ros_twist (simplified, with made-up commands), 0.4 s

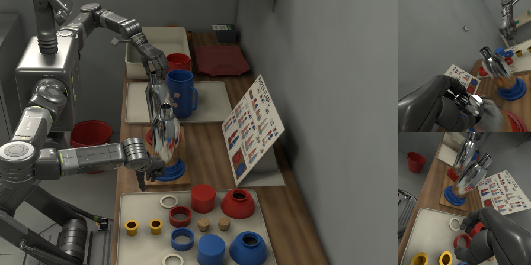R 324 -374 192, 0 0 -100, 43 90 0, 36, tips 15 21 124, 23 72 125, 6 72 125, -10 40 66, -22 39 60. L 362 160 290, 23 -28 -93, -60 71 -36, 40, tips 16 -19 124, 22 -75 126, 4 -74 125, -12 -68 122, -28 -70 110. Base. Camera 342 -1526 1181, 10 82 -57, 99 -9 4

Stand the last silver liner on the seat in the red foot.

right_twist: {linear: {x: 0.001, y: 0.000, z: 0.000}, angular: {x: 0.00, y: 0.00, z: 0.00}}
right_gripper: {position: 0.036}
right_thumb: {thumb_x: 0.000, thumb_y: 0.000, thumb_z: 0.000}
right_index: {index_x: 0.000, index_y: 0.000, index_z: 0.000}
right_middle: {middle_x: 0.000, middle_y: 0.000, middle_z: 0.000}
right_ring: {ring_x: 0.000, ring_y: 0.000, ring_z: 0.000}
right_little: {little_x: 0.000, little_y: 0.000, little_z: 0.000}
left_twist: {linear: {x: 0.053, y: -0.064, z: -0.012}, angular: {x: 0.25, y: 0.19, z: 0.00}}
left_gripper: {position: 0.025}
left_thumb: {thumb_x: 0.000, thumb_y: 0.000, thumb_z: 0.000}
left_index: {index_x: 0.000, index_y: 0.000, index_z: 0.000}
left_middle: {middle_x: 0.000, middle_y: 0.000, middle_z: 0.000}
left_ring: {ring_x: 0.000, ring_y: 0.000, ring_z: 0.000}
left_little: {little_x: 0.000, little_y: 0.000, little_z: 0.000}
cmd_vel: {linear: {x: 0.000, y: 0.000}, angular: {z: 0.000}}
